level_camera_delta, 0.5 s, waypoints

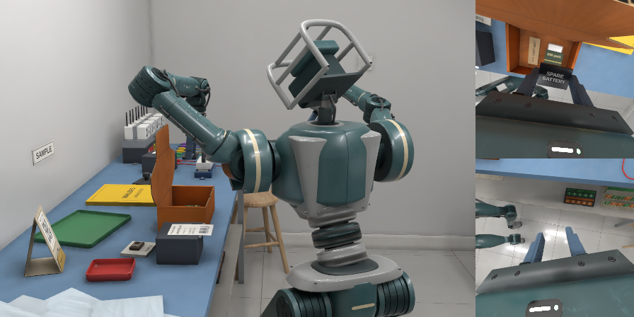R 282 379 2027, -54 82 -17, -30 -1 95, 42. L -152 376 1607, -12 99 0, 8 1 100, 59. Base. Camera 590, 0 24 97, 100 1 0

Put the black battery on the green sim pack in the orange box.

R500500500500500499490 L494590499500499500495 B500500500
